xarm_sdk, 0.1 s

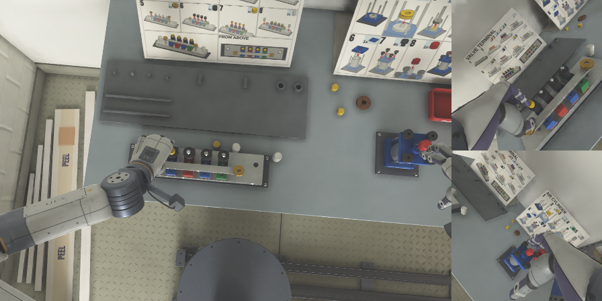R 438 -374 233, 0 0 -100, 95 30 0, 96, tips 15 -12 123, 21 106 124, 4 106 125, -13 107 122, -28 104 102. L 444 231 129, 2 -1 -100, -96 26 -2, 16, tips 15 -25 124, 15 -68 126, 6 -44 74, -10 -41 66, -21 -39 60. Camera 325 86 1078, 16 0 -99, 9 -100 1
right.set_servo_cartesian([438.2, -373.7, 232.7, -180.0, 0.1, 107.6])
right.set_gripper_position(850)
right.move_thumb(15.0, -12.1, 123.1)
right.move_index(21.1, 105.7, 124.2)
right.move_middle(4.0, 106.4, 125.3)
right.move_ring(-12.5, 106.8, 121.6)
right.move_little(-28.1, 104.4, 102.2)
left.set_servo_cartesian([444.0, 231.1, 129.0, -178.8, -0.2, -105.2])
left.set_gripper_position(140)
left.move_thumb(14.9, -25.1, 123.8)
left.move_index(15.3, -68.2, 125.8)
left.move_middle(6.1, -43.7, 74.3)
left.move_ring(-9.8, -40.6, 66.3)
left.move_little(-21.4, -38.7, 59.8)

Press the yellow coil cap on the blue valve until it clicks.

right.set_servo_cartesian([439.1, -373.3, 233.2, -179.9, 0.1, 107.6])
right.move_thumb(14.9, -12.0, 123.1)
right.move_index(21.1, 105.6, 124.3)
right.move_middle(3.9, 106.3, 125.3)
right.move_ring(-12.6, 106.7, 121.6)
right.move_little(-28.1, 104.3, 102.2)
left.set_servo_cartesian([443.6, 231.7, 135.5, -179.9, -0.1, -105.1])
left.set_gripper_position(141)
left.move_thumb(15.1, -25.3, 123.9)
left.move_index(14.9, -69.1, 125.4)
left.move_middle(6.0, -43.9, 74.5)
left.move_ring(-9.8, -40.6, 65.8)
left.move_little(-21.2, -38.6, 59.8)
